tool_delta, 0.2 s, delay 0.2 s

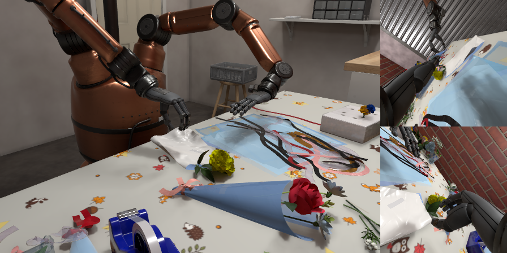R -30 291 783, 24 96 -13, 86 -27 -43, 30, tips 13 18 104, 18 60 105, 3 61 105, -11 61 102. L 178 338 945, -27 91 -30, 62 41 67, 25, tips 46 -87 62, 22 -120 81, 4 -129 86, -14 -122 82. Camera 1148, 0 35 94, 100 -1 0

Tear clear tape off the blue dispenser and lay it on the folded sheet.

R472507494492500500501t500501501i500500500m500499500r500500500 L500500500500500500499t500500500i500500500m500500500r500501501
